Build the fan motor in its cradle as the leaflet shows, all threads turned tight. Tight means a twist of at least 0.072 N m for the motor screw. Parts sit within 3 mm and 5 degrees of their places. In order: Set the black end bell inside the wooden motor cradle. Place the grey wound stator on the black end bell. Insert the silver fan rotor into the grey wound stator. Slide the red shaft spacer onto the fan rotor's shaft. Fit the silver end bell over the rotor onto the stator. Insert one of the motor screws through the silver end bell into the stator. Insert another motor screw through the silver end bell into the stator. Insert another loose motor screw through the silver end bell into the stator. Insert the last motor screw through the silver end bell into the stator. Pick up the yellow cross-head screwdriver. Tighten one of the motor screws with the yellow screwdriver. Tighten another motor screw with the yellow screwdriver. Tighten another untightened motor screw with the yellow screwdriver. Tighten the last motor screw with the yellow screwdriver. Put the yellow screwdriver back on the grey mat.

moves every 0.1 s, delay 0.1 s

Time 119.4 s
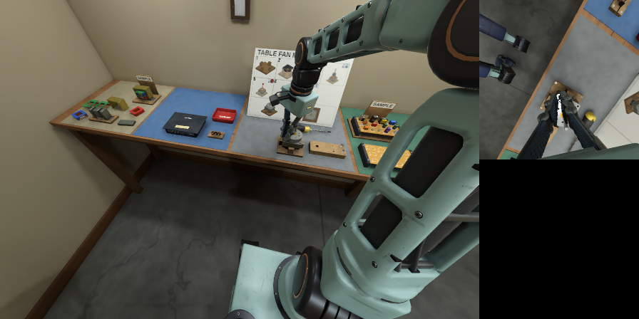C551 R545607368500600507446495584008e550505282

R500501500
hold
hold
R500505500
R500510500
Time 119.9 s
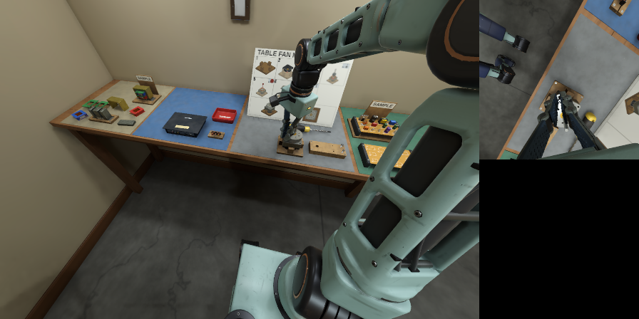C551 R545608368501600507446495584008e550505282

R500510500
R500506500
R500503500
R500502500
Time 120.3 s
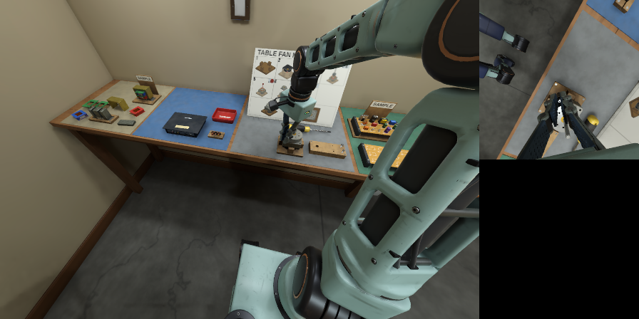C551 R545611368500600507446495584008e551505283

hold
hold
R500501500500500500511
hold
hold
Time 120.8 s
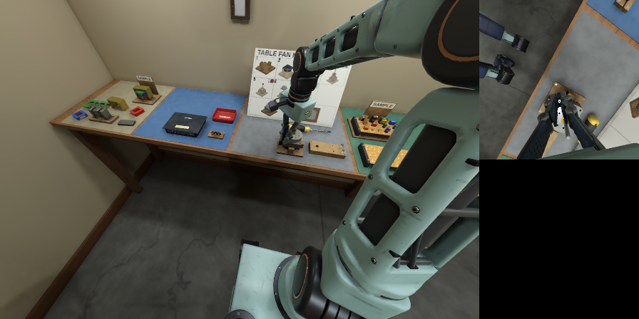C551 R545611368500600507446495584012e551505283

hold
hold
hold
R500489500
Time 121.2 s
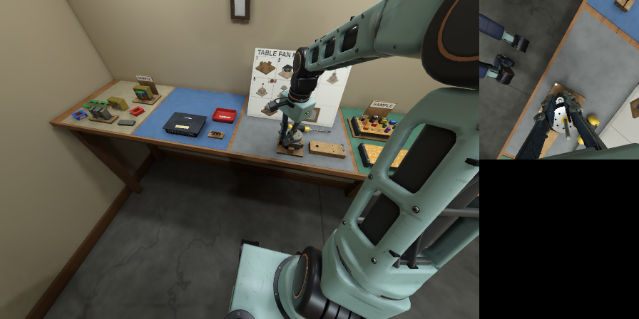C551 R545611367500600506446495584019e551505283

R501477500500499500500
R506466499500494500500
R514462498499489500500
R528468496499486499500
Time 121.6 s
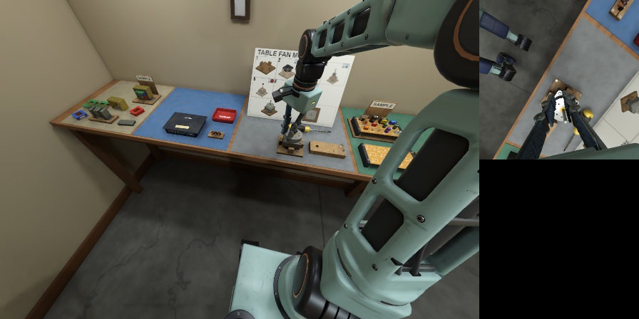C551 R548598367500600506439495579019e550503279

R540479494499485499500
R547492493498485499500
R549501493498485499500
R549508493499485500500
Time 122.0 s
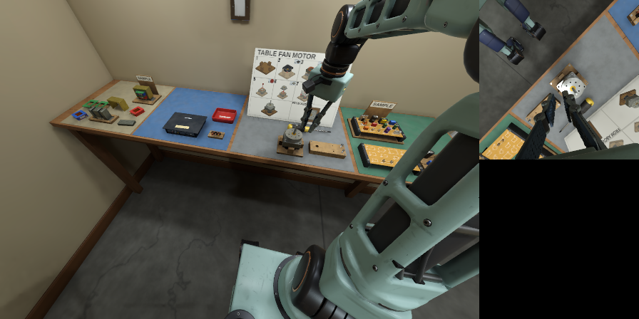C551 R567593365500600504422497563019e554503277

R549512492499484499500e520505503
R547516493499484499500
R546519493499485499500
R544522493499485499500
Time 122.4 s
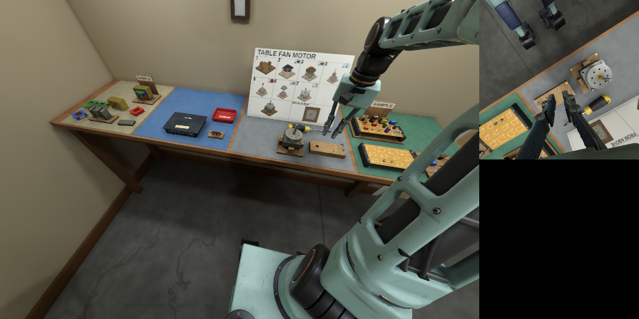C551 R587600361500600503410499543019e563506279

R539523494499486499500
R533525495499487499500
R526525496499489499500
R517523497499493499500
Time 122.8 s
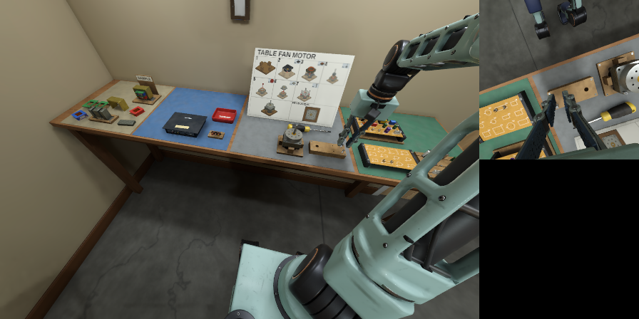C551 R602610359500600501403500525019e571510282

R507519499500496500500
R501513500
R500508499
R500504500
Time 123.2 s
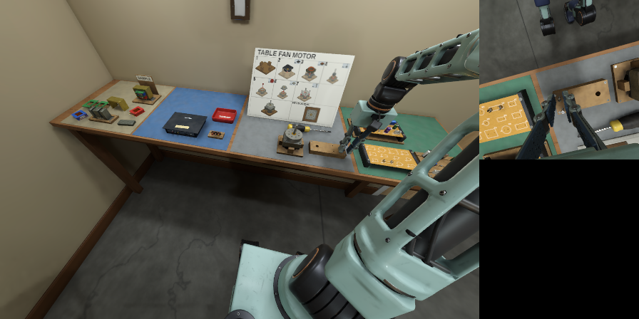C551 R604616359500600501402500521019e574512284

hold
hold
R500499500500500500481
hold
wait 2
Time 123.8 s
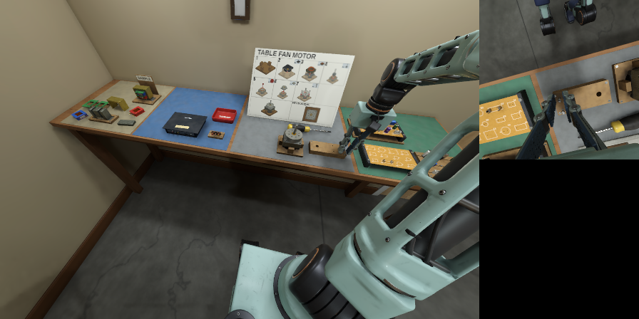C551 R604617359500600501402500521019e574512284

hold
hold
hold
hold
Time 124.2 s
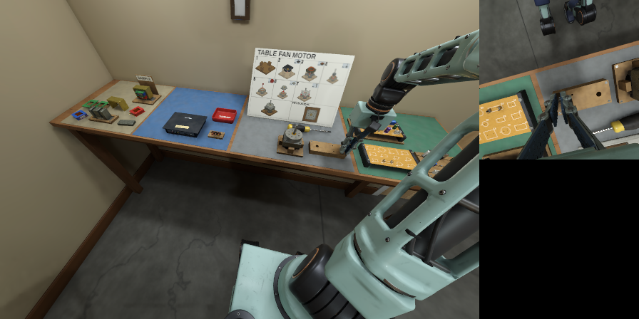C551 R604617359500600501402500521008e574512284

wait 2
R500491500
R498482500
R492477501500495499500
R484478502499489500500
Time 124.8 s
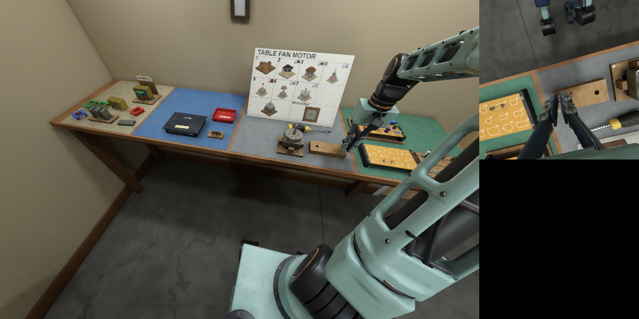C551 R603612359500600501402500521008e571510282

R476480503499485500500
R470484504499483500500
R467487504500483500500
R466489504500483501500
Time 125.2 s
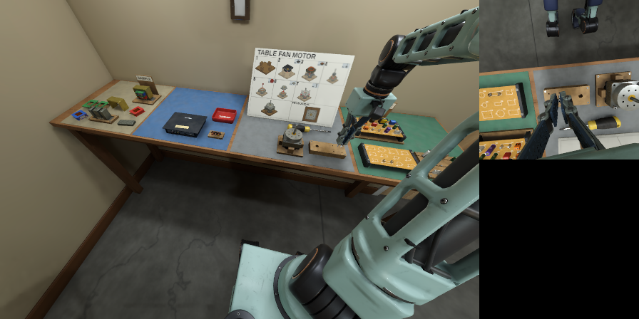C551 R592603360501600500400501498008e566507280

R466490504500483501500
R466492505499483500500
R465493504499483500500
R465495504500483501500
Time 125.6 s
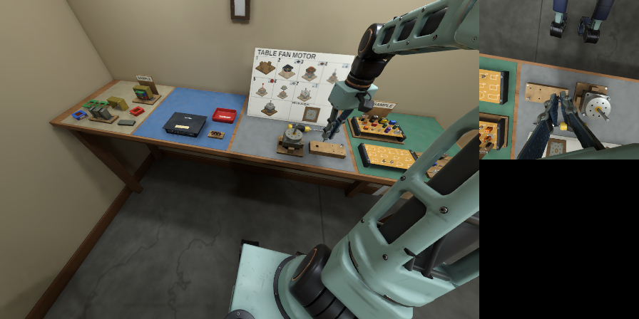C551 R578599362501600500404501472008e562506279

R465498504500483501500
R467501504500484500500e498500502
R477506503500488500500e501501503
R489509501500492501500
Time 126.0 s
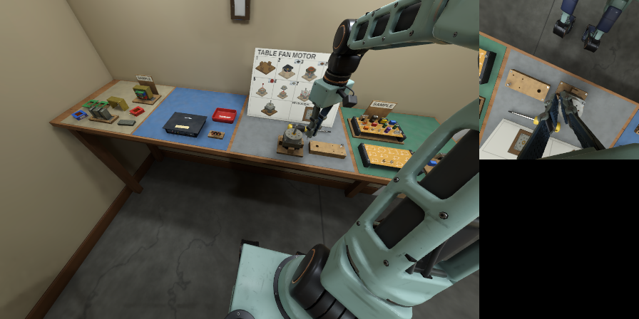C551 R563599364501600500413501450008e560505280

R495510501
R499508500
R500505500
R501503500
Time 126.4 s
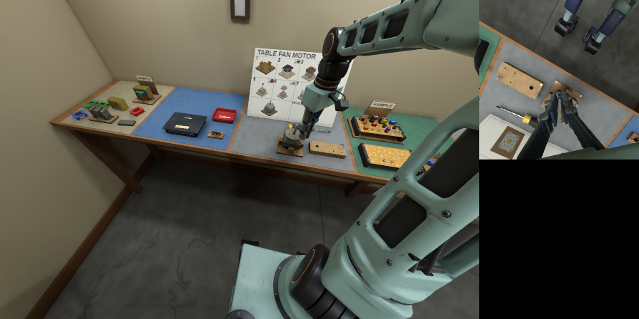C551 R561603364500600499416500446008e561506281

hold
R500501500
hold
hold
hold
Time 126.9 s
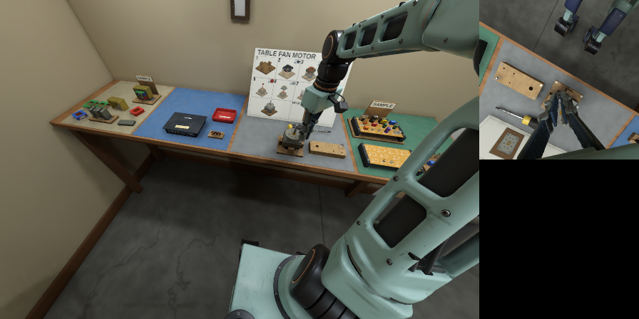C551 R561604364500600500416500446008e561506281

R501501500
R501502500500499499500
R501503500
R500502500
R500503500
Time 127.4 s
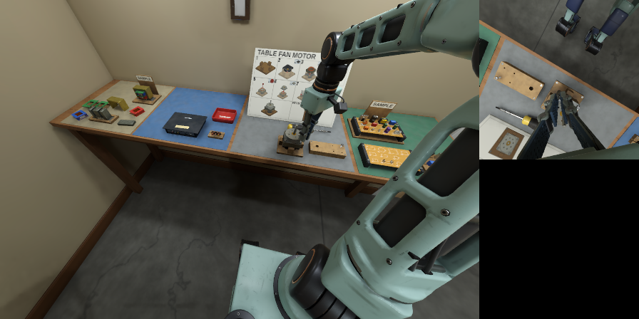C551 R561604364501600500416501445008e561506281

R500504500
R500504500
R500504500
hold
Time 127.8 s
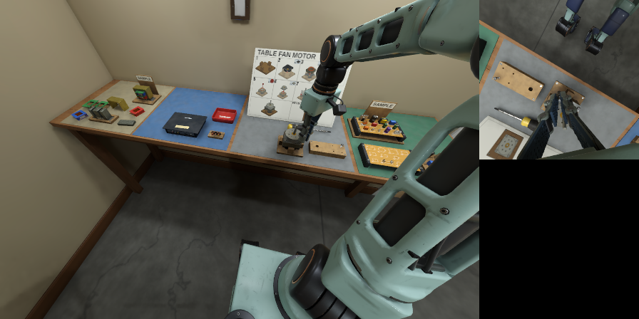C551 R561606364501600500416501445008e561506282

hold
hold
R500505500
R500510500
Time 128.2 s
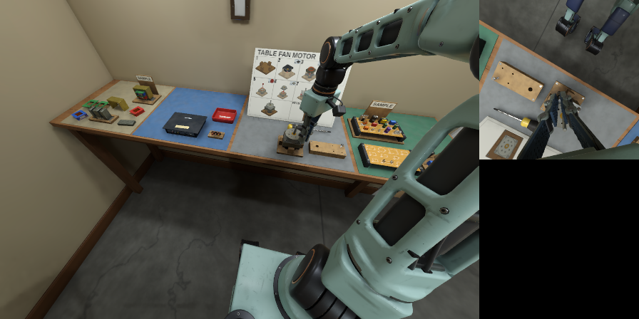C551 R562607364501600500416501445008e561507282

R500510500
R500506500
R500504500
hold
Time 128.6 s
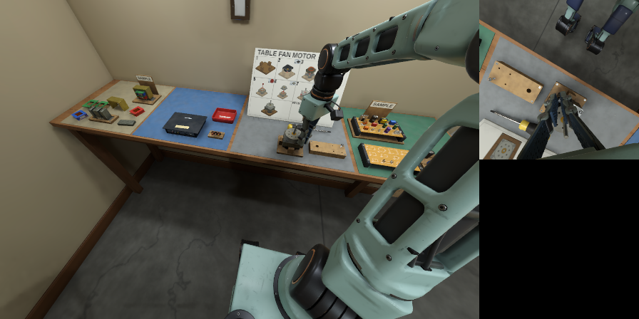C551 R562610364501600499416500445008e562507283

R499501500
hold
hold
R499501500500500500511
hold
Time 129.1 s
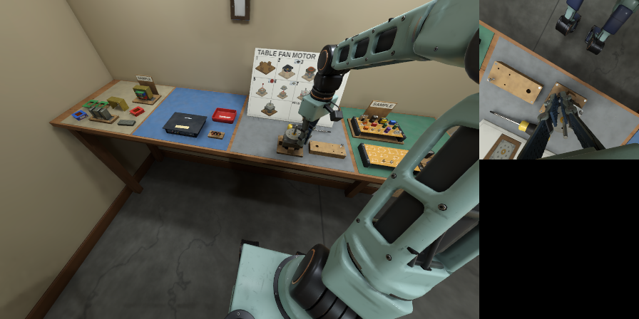C551 R562610364501600500416501445008e562507283

hold
hold
hold
hold
R501489500
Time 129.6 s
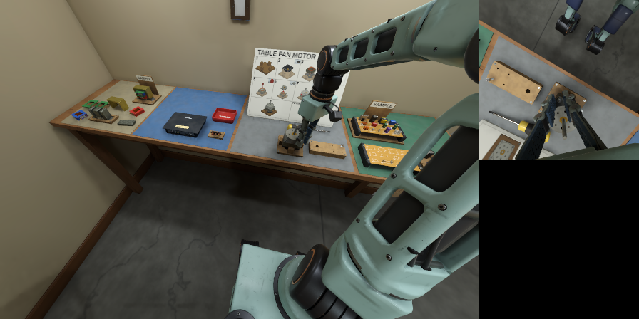C551 R561611364501600500416501445019e562507283

R502479501500501500500
R511478502500507500500
R522483503500512500500
R532492504500515500500
